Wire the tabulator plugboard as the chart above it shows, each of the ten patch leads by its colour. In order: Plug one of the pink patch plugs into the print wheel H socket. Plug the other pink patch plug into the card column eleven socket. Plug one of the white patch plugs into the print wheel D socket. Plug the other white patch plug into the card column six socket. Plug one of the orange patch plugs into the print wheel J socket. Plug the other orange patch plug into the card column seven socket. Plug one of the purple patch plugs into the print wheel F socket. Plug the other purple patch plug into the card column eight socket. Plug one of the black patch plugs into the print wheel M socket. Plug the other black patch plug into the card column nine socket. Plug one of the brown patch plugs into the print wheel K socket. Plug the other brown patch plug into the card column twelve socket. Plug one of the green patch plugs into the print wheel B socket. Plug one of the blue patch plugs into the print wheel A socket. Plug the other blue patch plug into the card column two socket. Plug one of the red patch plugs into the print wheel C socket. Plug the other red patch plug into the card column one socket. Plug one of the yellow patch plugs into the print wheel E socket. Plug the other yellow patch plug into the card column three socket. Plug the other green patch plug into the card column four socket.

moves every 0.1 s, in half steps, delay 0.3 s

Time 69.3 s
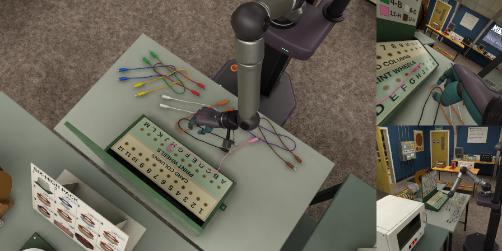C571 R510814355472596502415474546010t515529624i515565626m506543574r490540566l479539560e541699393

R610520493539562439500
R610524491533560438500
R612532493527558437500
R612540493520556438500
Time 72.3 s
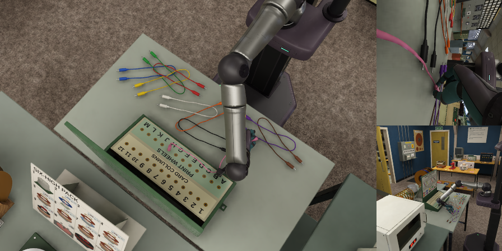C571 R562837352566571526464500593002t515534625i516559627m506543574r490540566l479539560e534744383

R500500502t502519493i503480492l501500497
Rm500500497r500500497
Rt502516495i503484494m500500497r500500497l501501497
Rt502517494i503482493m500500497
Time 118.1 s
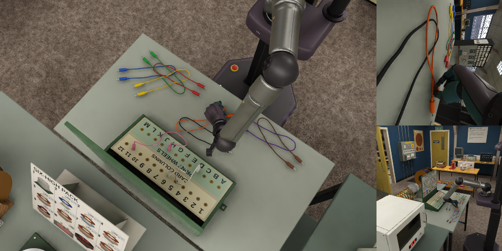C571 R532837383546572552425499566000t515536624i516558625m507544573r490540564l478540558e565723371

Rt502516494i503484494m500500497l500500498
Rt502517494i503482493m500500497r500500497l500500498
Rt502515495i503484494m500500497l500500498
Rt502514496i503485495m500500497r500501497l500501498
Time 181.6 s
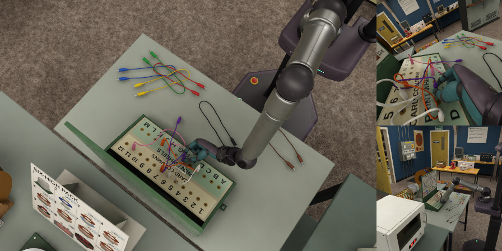C571 R497822330423553464462507592000t518538624i518559626m507545563r490543556l478542551e573720359

hold
R496502503495496495500
R495492509489494492500
R495492509489496492500
Rt500517494i502481493
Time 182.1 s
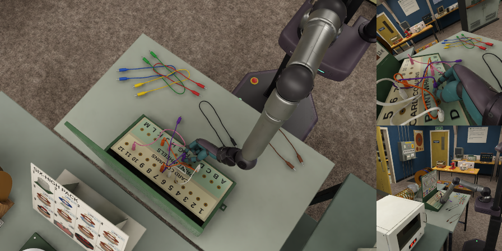C571 R497822330423553465462506592000t519538624i518559626m507545563r490543556l478542551e573720359

Rt501506498i501494498
R497496506498500500500t502500500i500501500
Rt501498500i499503500
Rt501496500i499505500
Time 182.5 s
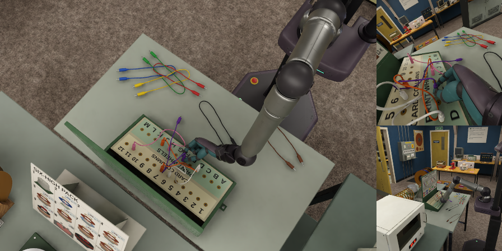C571 R497822330425554461461512591000t517537625i518559626m507545563r490543556l478542551e573716361

Rt500493499i499506499m500499505r500498504l500499504
Rt499494499i499503499m500498507r500499504l500499503
Ri499501500m500498507r500498507l501498506
Rt498499500i499500500m500500506l500500503
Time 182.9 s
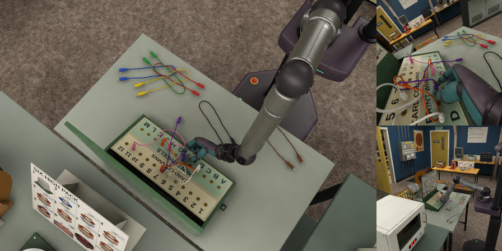C571 R496821331425553460461513591006t517533625i517563626m507545563r490543556l478542551e572716361

Rm500500505r500500504l500500503
Rm500500502r500500502l500500502
Rm499500502r500500502
Rr500500502
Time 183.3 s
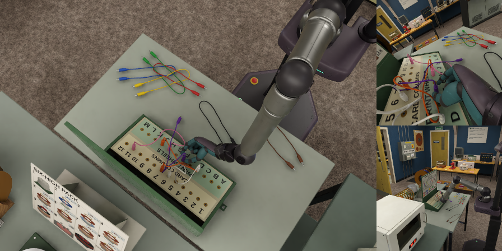C571 R496821331425554460461513591011t516528624i516565626m507543572r490540563l478540556e572716361

Rl501500501
Rr500500501
R501492504
R505482507l500499501
R510460513
R519432523e522436517
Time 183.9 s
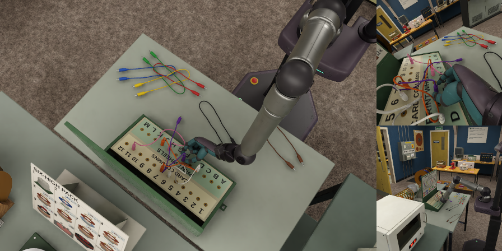C571 R496821331425554460461513591011t515528624i516565625m506543574r490541566l479540559e572716361

R524402531
R529376538502498498500
R528358546509496495500
R526348550522492489500
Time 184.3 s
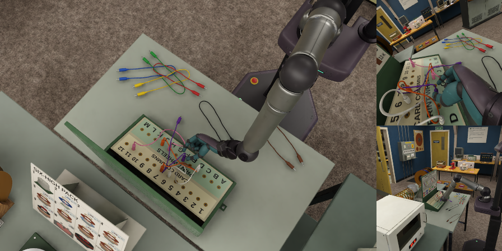C571 R499812334426554460461513591011t515528624i516565625m506543574r490540566l478539560e575707363

R519352555535488480500
R511360556548482472500
R500376557557476465500
R491396555564470458500
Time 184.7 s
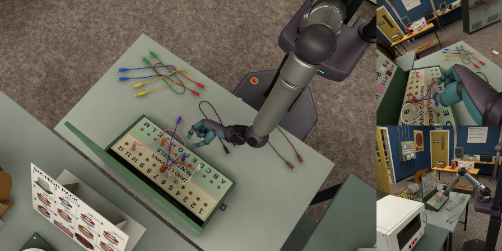C571 R503788341430561463457506590011t515528624i516565625m506543574r490540566l478539560e581685377

R483422554567464454500
R475450553567460451500
R466480554566458446500
R461510553562456444500
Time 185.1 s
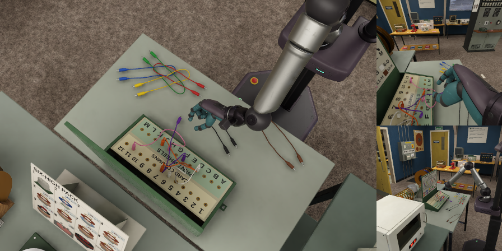C571 R503771350451584479444488582011t515528624i516565625m506543574r490540566l478539560e583672393

R455544552558454443500
R453576550552454446500
R453606546543456451500
R456630541534462458500
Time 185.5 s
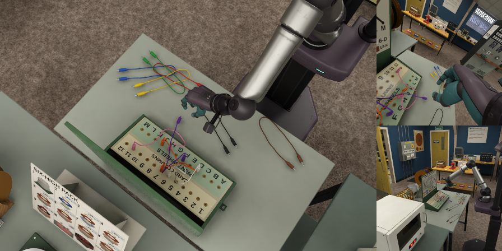C571 R499772360482598504422483560011t515528624i516565625m506543574r490540566l478539560e576673399

R461646535527470467500e419584469
R468656528517478476500
R477658523512484483500
R485656518
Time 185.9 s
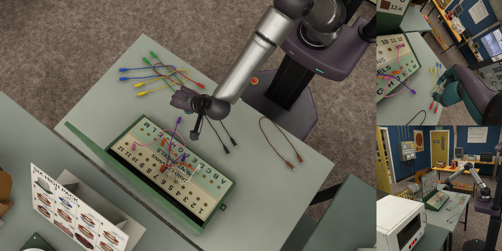C571 R492791367504597524408495538011t515528624i516565625m506543574r490540566l478539560e562684396

R490640513
R495620507500498500500
R497590504
R500562502
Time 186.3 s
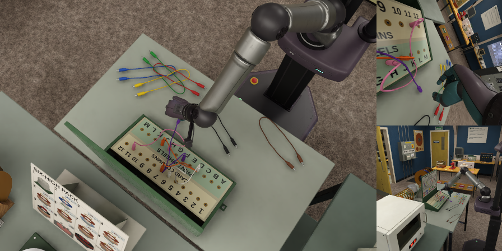C571 R489817371510595530405500531011t515528624i516565625m506543574r490540566l478539560e552699390

R502538502
hold
hold
hold
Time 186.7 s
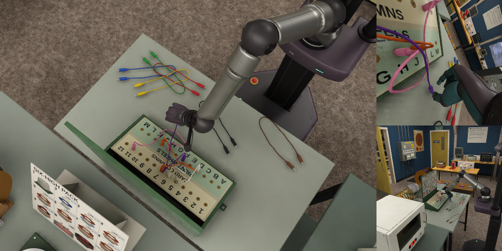C571 R488829371510595530405500531011t515528624i516565625m506543574r490540566l478539560e548708387

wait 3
R502498500
hold
hold
R502508500
R502520502e500518488
R502524502
R502520502
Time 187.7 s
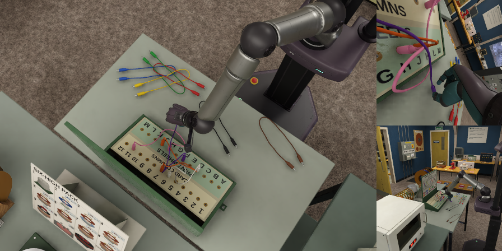C571 R488830371509595530405500531011t515528624i516565625m506543574r490540566l478539560e548709387

hold
hold
hold
Rt500504500i500496500
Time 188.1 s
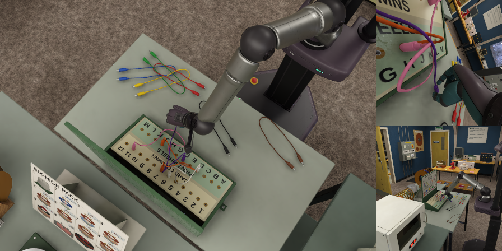C571 R489834371510595530405500531011t515528624i516565625m506543574r490540566l478539560e548712385

hold
Rt500504500i500495500
Rt500504500i500495500
Ri500495500
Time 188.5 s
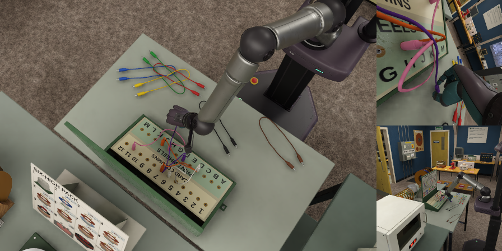C571 R489834371509595530405500531007t515531624i516563625m506543574r490540566l478539560e548712385

Rt500504500i501495500
Rt500503499i501496499
Rt501510497i502490496m500500497r500500498l501501498
Rt502517494i503483493r500500497
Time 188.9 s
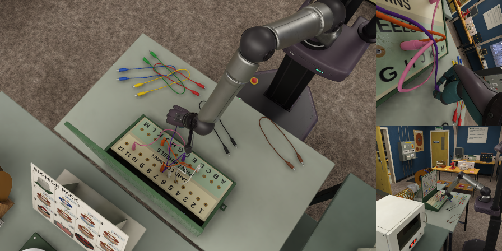C571 R489834371509595530405500531002t515533625i516559626m506543574r490540566l478539560e548712385

Rt502518493i503483493m501500497l501500497
Rt501519493i502483493m501500497r500500497l501500497
Rt502518494m500500497r500500497
Ri502482493m500500497r500500497l500500498
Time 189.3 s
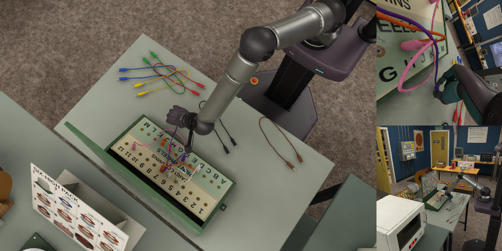C571 R489834371509595530405500531000t516535624i518557625m506543572r490540564l479539558e548712385

Rm500500497r500500497l500500498
hold
Rm500500497r500501497l500501498
hold
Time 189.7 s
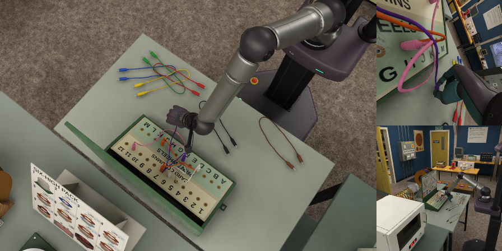C571 R489834371509595530405500531000t515535624i518557626m506544568r490540560l479539554e548712385

R502494500m500500497l500501498
R502482500m500501498r499501498
R502458498
R503430496
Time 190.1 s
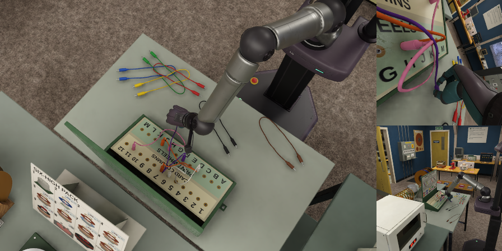C571 R489834371509595530405500531000t515535624i518557626m507544565r490541558l479540552e548712385

R506404489500494512500t503517493m500501499r500502499l500501499
R511384475500486528500
R515384464498476548500
R516398458490468561500
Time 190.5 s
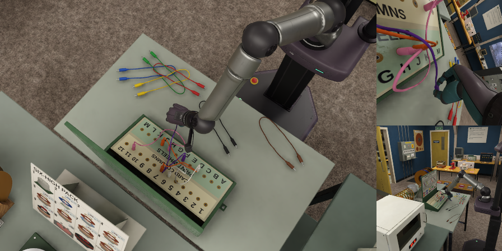C571 R489825370508595530405498530001t515535624i518557626m507545563r490542556l478541551e550705387

R512418457477462568500
R506436458465456564500t504517494
R499450460454450554500
R495462459446446541500
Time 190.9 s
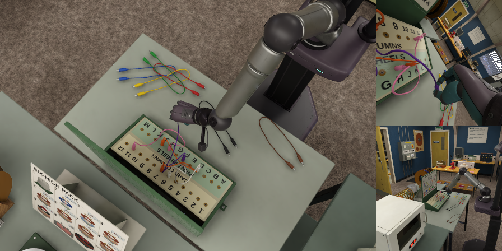C571 R489807363474593524406470516001t516536623i518557626m506545563r490543556l478542551e565693381

R489472458440442528500
R482478455435440516500
R474482452433438501500
R468488449435436487500
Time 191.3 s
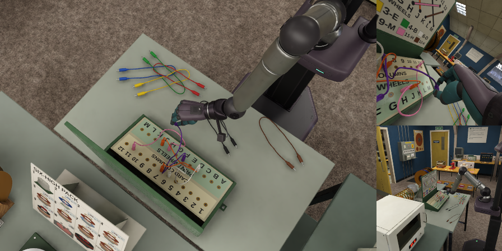C571 R487800355447584489415447501001t517535624i518557626m506545563r490543556l478542551e569691380

R461492446441434476500
R453496443448436465500e403544604
R446504438457438458500e409562593
R438516433468444455500
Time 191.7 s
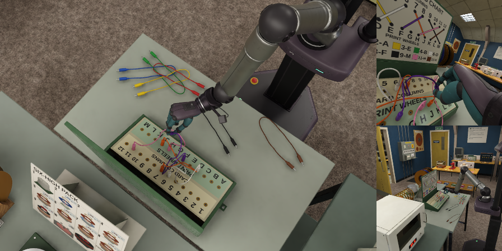C571 R483797345462573444415448490001t517535624i518557626m506545563r490543556l478542551e554694393

R438530437479456461500
R443542446487472474500
R455546458494484485500
R470538472
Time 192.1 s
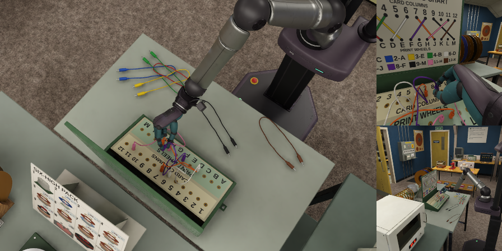C571 R475800332501563423411466471001t517535624i518557626m506545563r490543556l478542551e540705406

R484526484
R493512493
Rt504517494
hold
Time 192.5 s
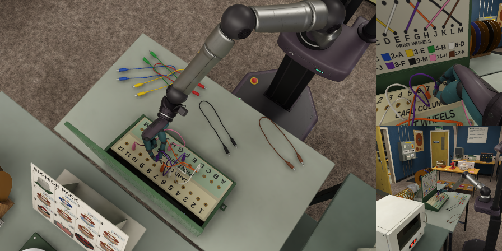C571 R470807327511561422411471465001t517535624i518557626m506545563r490543556l478542551e535717405

hold
hold
hold
hold
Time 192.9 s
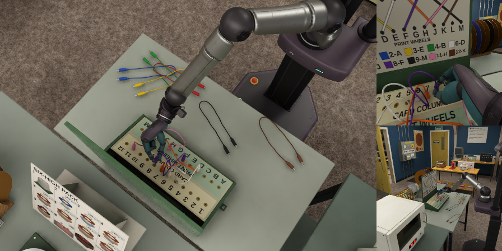C571 R469807326511561421411471465001t518535624i518557626m506545563r490543556l478542551e535718405

hold
R498502500
R496504499
R496508497
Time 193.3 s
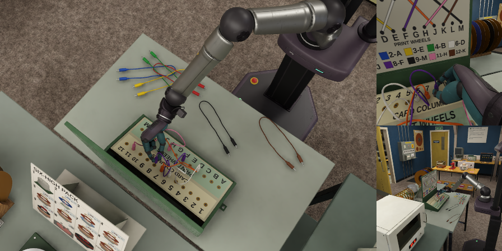C571 R469807326510561421411471465001t518535624i518557626m506545563r490543556l478542551e535718405

R496508497
R498510498
R498510498
R500510498
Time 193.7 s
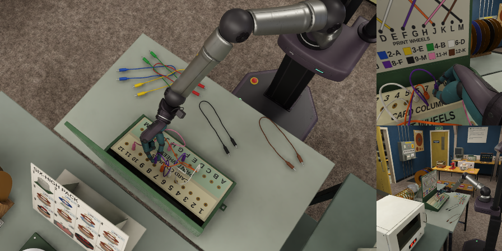C571 R468809326510561421411471465001t518535624i518557626m506545563r490543556l478542551e535719405

R500510498t499518494
hold
hold
R502502500
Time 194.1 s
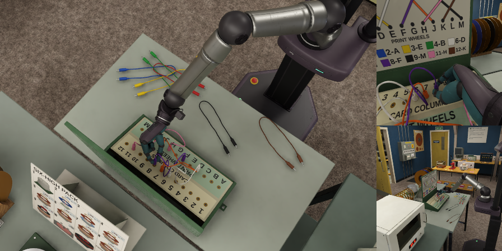C571 R468811325510561421411471465001t518535624i518557626m506545563r490543556l478542551e534721404

hold
hold
R502504500t500521492i502478490
R504506501i502477490
R504512501499502504500
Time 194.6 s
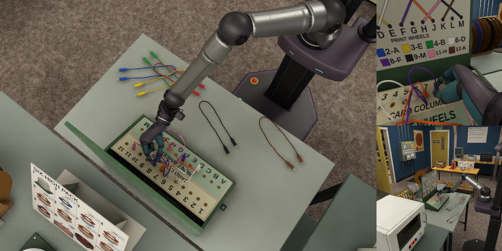C571 R468811325510561421411470465001t517536624i518558626m506545563r490543556l478542551e534722404

R504516501497502506500
R504520499497502510500
R502520500497502510500t501522491
hold
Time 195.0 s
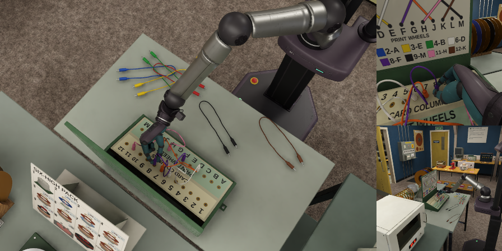C571 R468812325509560421411469466001t517536624i516557625m507545562r490543556l478542551e534723404

hold
hold
hold
R504518497500500502500
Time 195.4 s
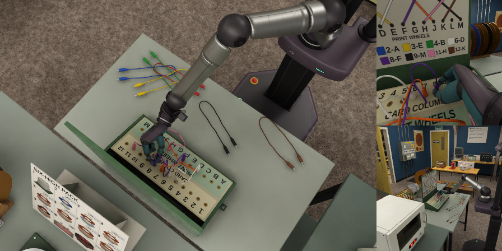C571 R468813325506559419412464468000t519536624i516557625m507545562r490543556l478542551e533725404

R506522497499502504500
R506526497499502506500
R504526497499502506500
hold
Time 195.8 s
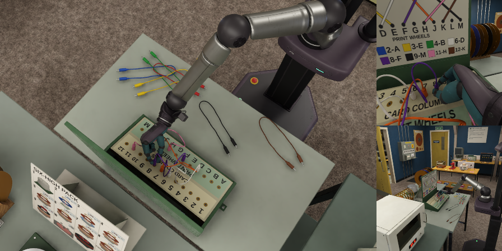C571 R468813325505558419413462468000t519536624i516557626m507545562r490543556l478542551e533726404

R504518499
hold
hold
R504502499505498493500
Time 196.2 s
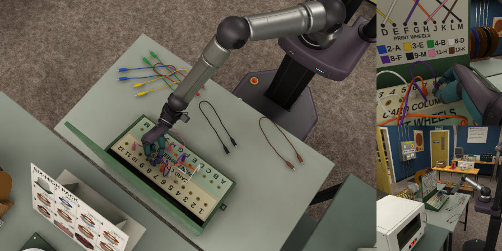C571 R468814325502557418414459470000t520537624i516558626m507545562r490543556l478542551e533728404

R504490501508498487500
R504488501508498487500
Rt499520492
R504492503503498496500t499514495i503484493m500500502r500499502l500499501
Rt498502499i501497498m500498506r500497506l501499503
